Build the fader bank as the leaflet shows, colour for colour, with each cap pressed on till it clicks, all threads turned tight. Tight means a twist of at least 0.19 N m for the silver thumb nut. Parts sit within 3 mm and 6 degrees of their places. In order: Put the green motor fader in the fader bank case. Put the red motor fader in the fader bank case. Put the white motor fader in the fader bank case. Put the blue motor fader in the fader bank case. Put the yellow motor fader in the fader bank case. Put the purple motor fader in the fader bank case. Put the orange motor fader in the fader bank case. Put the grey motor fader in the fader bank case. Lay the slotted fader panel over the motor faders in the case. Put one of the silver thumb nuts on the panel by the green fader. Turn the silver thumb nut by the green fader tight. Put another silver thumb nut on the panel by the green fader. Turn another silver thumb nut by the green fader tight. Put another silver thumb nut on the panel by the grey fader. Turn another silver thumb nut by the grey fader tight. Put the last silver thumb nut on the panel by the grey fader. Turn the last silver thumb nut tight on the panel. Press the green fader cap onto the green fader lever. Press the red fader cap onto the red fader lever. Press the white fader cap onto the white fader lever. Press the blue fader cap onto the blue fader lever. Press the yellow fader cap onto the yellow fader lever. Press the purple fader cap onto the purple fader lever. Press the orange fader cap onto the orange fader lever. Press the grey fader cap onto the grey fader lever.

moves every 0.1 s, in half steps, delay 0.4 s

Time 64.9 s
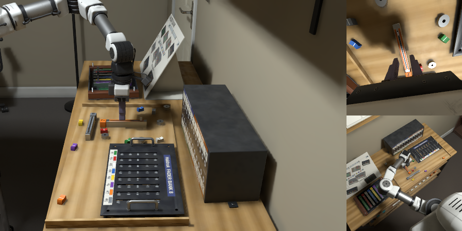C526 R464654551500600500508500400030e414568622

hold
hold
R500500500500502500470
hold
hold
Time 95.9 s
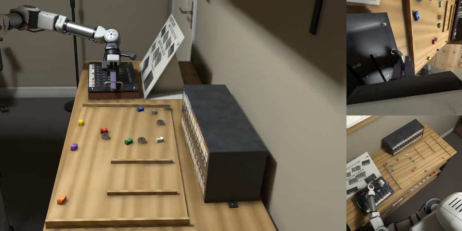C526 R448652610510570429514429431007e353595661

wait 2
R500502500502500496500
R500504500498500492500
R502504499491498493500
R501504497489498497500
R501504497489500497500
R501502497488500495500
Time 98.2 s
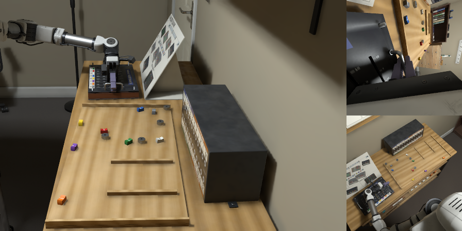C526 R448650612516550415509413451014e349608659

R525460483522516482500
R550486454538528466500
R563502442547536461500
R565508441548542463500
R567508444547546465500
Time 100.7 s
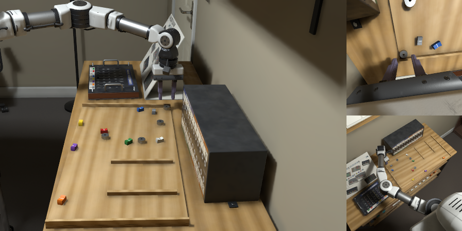C526 R502651590500600500402500482037e417581621

R500526500
R500516500
hold
hold
R500500500500500500463
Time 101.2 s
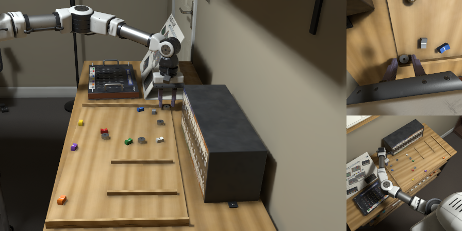C526 R502660590499600500402499482037e418586620

hold
hold
hold
hold
hold
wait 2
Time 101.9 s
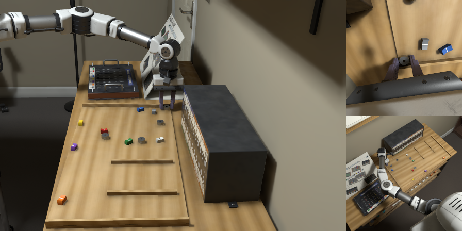C526 R502660590499600500402499482024e418586620

R500476500
R500448500
R500416500
R498394504500494500500
R487390517500476500500
R475404529500458500500
R464444542500440500500
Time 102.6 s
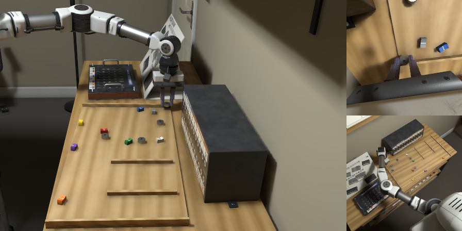C526 R502653590500600500402500482023e417581620

R459480552500426500500
R456498556498422501500
R455500554500422500500
R455500554501422502500
R455500554501422502500
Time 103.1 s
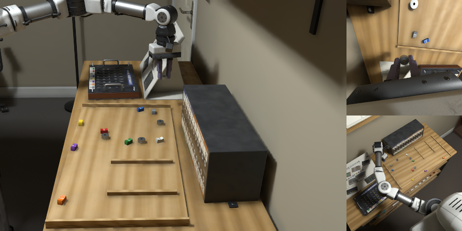C526 R496630598500600500415501448023e409568629

R455500554500422500500
R456500556500422500500
R459500557500422500500
R461500556500422500500
R464500556501422502500
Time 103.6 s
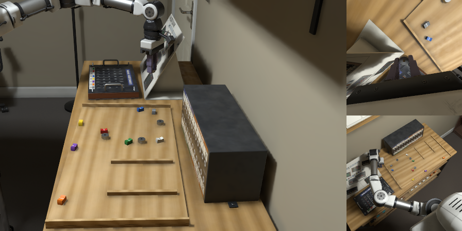C526 R484630613500600500473500404023e396564640

R465500558501422502500
R467500559500422500500
R468498560500422500500e461500521
R471498561500422500500e466508520
R475500564500422500500e470498513
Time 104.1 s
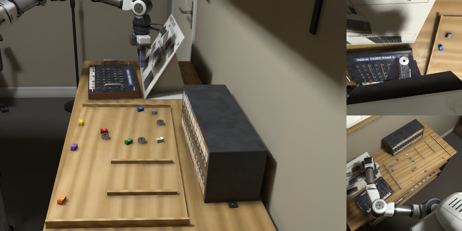C526 R473630628500600500545500411023e384559646

R478500564503422501500e474488506
R478500564503422501500
R480500565500422500500
R481498567500422500500
R484500567500422500500
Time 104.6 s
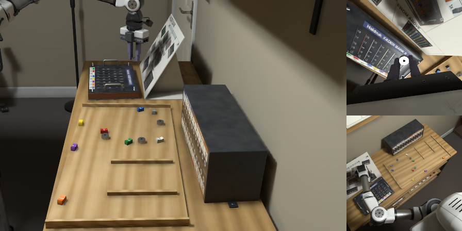C526 R465630645500600500594500465023e375558650

R487500568502422499500
R487500568503422501500
R487500568501422502500
R490500569500422500500
R490500569502422499500
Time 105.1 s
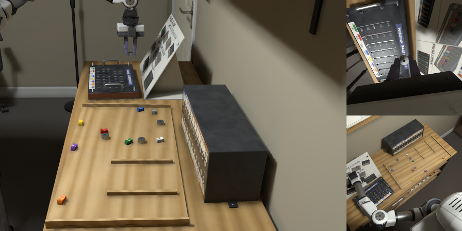C526 R460630663500600500592500538023e371557651

R489500567502424499500
R489502567500424500500
R489518560500434500500
R491536547503448501500
R496548525503470501500
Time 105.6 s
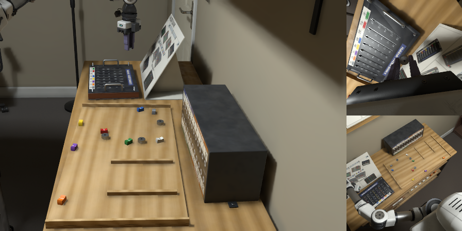C526 R457630682500600500542500591023e373558651

R500546507500490500500
R500528500
hold
hold
R500500500
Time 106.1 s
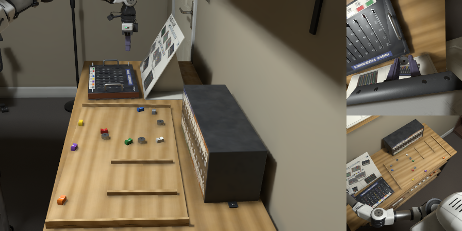C526 R455638694499600500496500600023e376565652

R500504500
R501514502
R504528502
R503536501
R501534502
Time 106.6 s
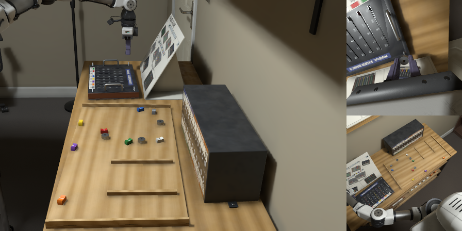C526 R455641694500600500496500600023e376566652

R502524499
R502514499
R503508498
R504506500
R502508499
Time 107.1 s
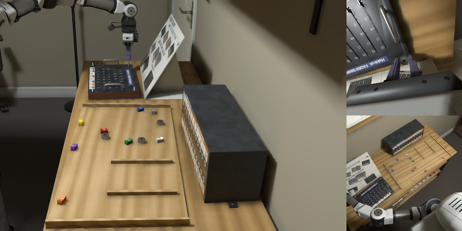C526 R455649695500600500496500600023e377570653

R498510501
R498510501
hold
hold
R498506501
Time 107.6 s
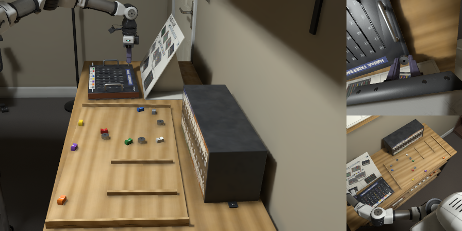C526 R455651694500600500496500600023e378571653

R496512500500506500500
R496510500500546500500
R498502501500590500500
R497502502500610500500
R497502502500614500500
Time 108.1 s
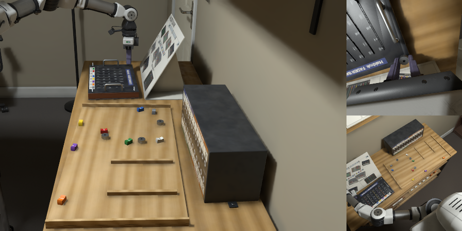C526 R455653694500600500498500600023e378572653

R498502504500614500500
R498502504500616500500
R498502504500616500500
R498502504500614500500
R499502503500614500500
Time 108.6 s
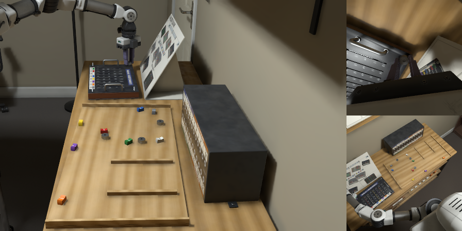C526 R455653694500600500581500558023e376575654

R500502504500614500500
R500502504500614500500
R500502504500614500500
R500500504500614500500
R502500503499614498500
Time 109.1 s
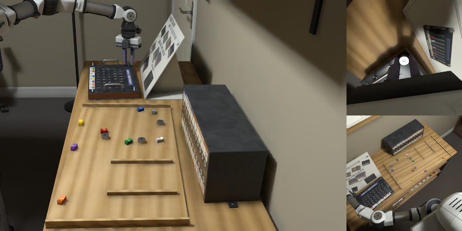C526 R455653694500600500590500456023e375578655

R502500503499614498500
R502500503499616498500
R501500502499616498500
R501500502499614498500
R501500502499614498500
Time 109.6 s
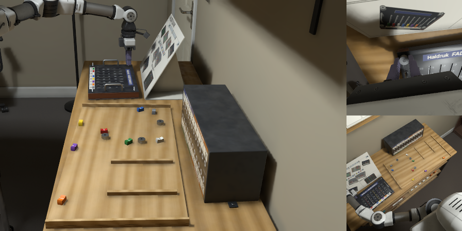C526 R455653694499600500504500400023e375580655

R503500501500614500500
R500500500500614500500
R500500500498614501500
R500500500498614501500
R500500500500614500510
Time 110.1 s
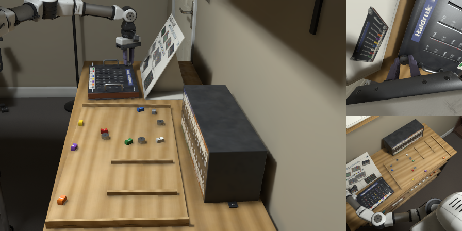C526 R455653695500600500413500450023e374582656

R500500500500614500507
R499500498498598501500
R497500499500518500500
R498500501500432500500
R500500500500392500500
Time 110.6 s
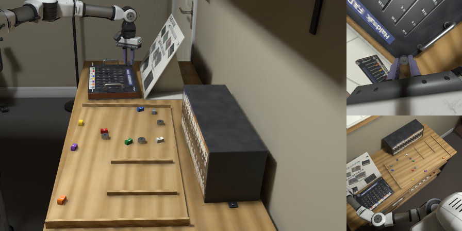C526 R455653695500600500415500553023e374584656

R502500499500384500500
R500500500500384500500
R500500500500386500500
R500502500500386500500
R500502500501384502500
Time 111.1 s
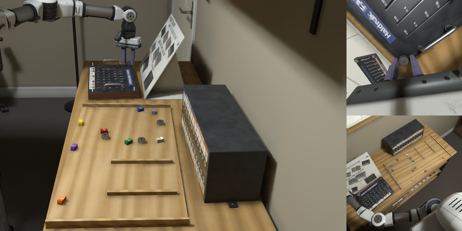C526 R455653695500600500400500506030e374583656

R500500500501384502500
R502500499502386499500
R500500500502386499500
R498500501500384500500
R500500500500384500500
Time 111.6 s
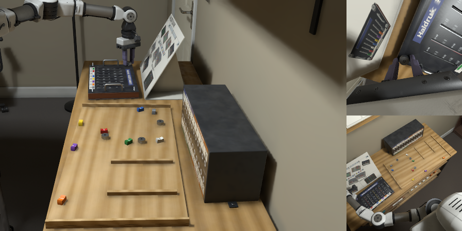C526 R455653695499600500449500414030e375582656

R500500500500386500500
R500500500500386500500
R500500500502384499500e506482499
R500500500503384501500
R500500500500386500500
